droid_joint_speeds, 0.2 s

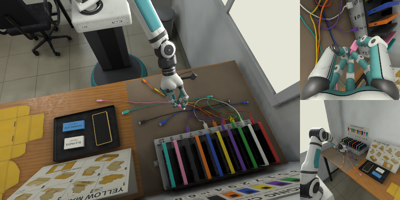R joints -34 39 97 102 -18 -5, 700 340 926, 68 10 -73, 29 -94 15, 4, tips 0 -14 146, 38 -13 146, 8 5 145, -2 7 150, -4 -4 150. Torso joints 654. Base. Camera 937 183 1599, -38 6 -92, 20 98 -2

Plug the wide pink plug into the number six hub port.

[-0.22, 0.47, -0.71, 0.64, -0.63, 0.04, 1.00, 0.000, 0.000, 0.000, 0.000, 0.000, 0.000, 0.000, 0.000, 0.000, 0.000, 0.000, 0.000, 0.000, 0.000, 0.000, 0.000, 0.000, 0.000, 0.00]
